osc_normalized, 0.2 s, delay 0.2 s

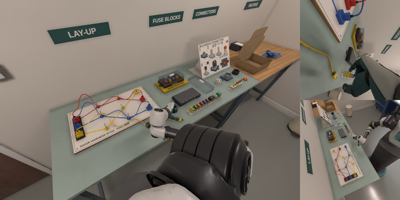R 194 -534 76, -55 -52 -65, 69 -72 -1, 25, tips 15 19 124, 15 75 126, 6 44 74, -10 40 66, -22 39 59. Base. Head -52 45. Camera 41 -70 680, 43 -55 -72, -79 -62 0

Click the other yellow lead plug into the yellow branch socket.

[-0.001, 0.003, -0.007, 0.000, 0.000, 0.000, 0.49, 0.000, 0.000, 0.000, 0.000, 0.000, 0.000, 0.000, 0.000, 0.000, 0.000, 0.000, 0.000, 0.000, 0.000, 0.000, 0.000, 0.000, 0.000, 0.000, 0.000]
